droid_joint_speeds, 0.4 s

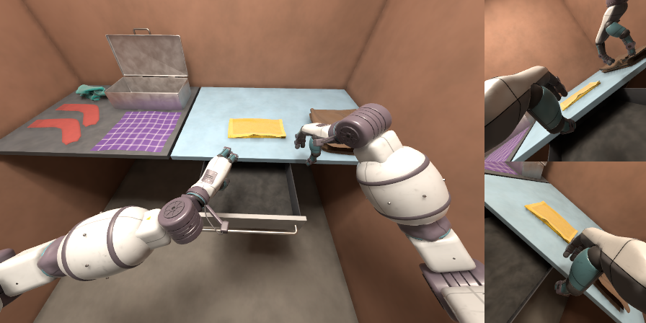R joints 51 40 -19 126 38 -90 25, 660 -216 954, 5 1 -100, 97 24 5, 67, tips 21 15 153, 30 102 155, 6 103 154. L joints 49 52 -59 142 -27 -61 71, 573 68 941, 67 -18 -72, -69 23 -69, 64, tips 21 -16 154, 30 -100 155, 6 -100 155. Torso joints 452. Base. Head 3 49. Camera 208 4 1406, 66 3 -75, 5 -100 0

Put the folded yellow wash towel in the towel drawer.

[0.11, -0.01, -0.04, -0.17, 0.20, 0.12, -0.29, 0.48, 0.000, -0.003, 0.001, 0.000, -0.001, 0.000, 0.000, -0.004, 0.000, 0.62, 0.09, -0.05, -0.29, 1.19, 0.32, -0.39, 0.47, 0.000, 0.000, 0.000, 0.000, 0.000, 0.000, 0.000, 0.000, 0.000, 0.000, 0.000, 0.000, 0.000, 0.00, 0.00]
